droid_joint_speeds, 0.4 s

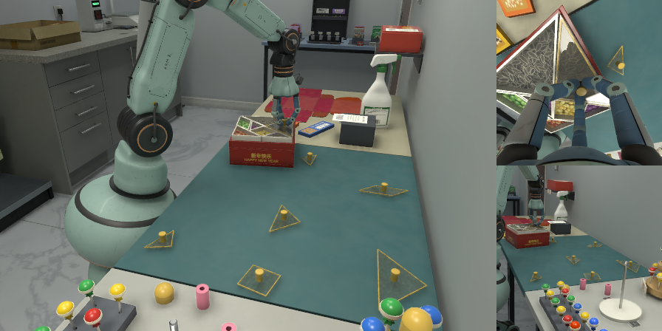R joints -31 5 109 -8 56 107, 361 203 116, 4 -1 -100, 30 -95 2, 7, tips 0 -8 146, 11 7 146, -12 8 145. Torso joints 167. Base. Camera 194 -974 537, 4 90 -44, 100 -5 0

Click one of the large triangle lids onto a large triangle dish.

[-0.01, -0.04, -0.03, 0.00, 0.07, 0.00, 0.83, 0.000, -0.046, 0.010, 0.039, 0.024, 0.012, -0.041, 0.024, 0.012, 0.001, 0.000, 0.000, 0.000]
